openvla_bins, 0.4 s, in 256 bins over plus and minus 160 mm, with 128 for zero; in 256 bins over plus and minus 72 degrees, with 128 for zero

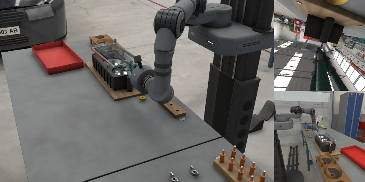R -41 -109 1314, -43 -38 82, -45 88 17, 15. Base. Camera 667, 0 -88 -48

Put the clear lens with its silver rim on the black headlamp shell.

127 128 129 125 129 126 0 128 128 128
